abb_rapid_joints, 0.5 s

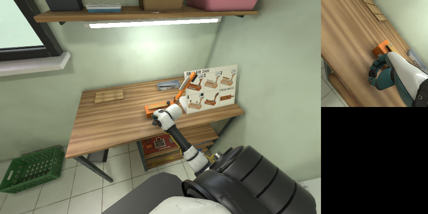R joints 1 18 114 16 -75 5, 447 -297 818, 0 0 -100, 100 5 0, 19, tips 15 30 124, 24 64 125, 6 64 125, -10 40 62, -21 39 55. Torso joints 348. Base. Head -34 45. Camera 75 -49 1450, 56 -39 -73, -56 -83 2
MoveAbsJ [1.3,17.8,113.9,16.0,-75.1,4.8], vmax, fine, tool0;
g_MoveTo 19.2;
Set_thumb [15.1,29.7,123.7];
Set_index [23.7,63.8,125.0];
Set_middle [6.0,64.0,125.0];
Set_ring [-9.6,39.7,61.6];
Set_little [-20.7,39.1,55.4];
Set_torso [348.5];
Set_base [0.0,0.0,0.0];
Set_head [-34.1,45.1];

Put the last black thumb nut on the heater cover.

MoveAbsJ [4.0,20.5,119.2,18.5,-82.4,7.4], vmax, fine, tool0;
g_MoveTo 4.1;
Set_thumb [16.2,46.0,118.8];
Set_index [22.7,55.8,123.0];
Set_middle [5.6,55.9,122.0];
Set_ring [-9.5,40.6,57.6];
Set_little [-20.6,40.2,51.9];
Set_head [-33.9,45.1];
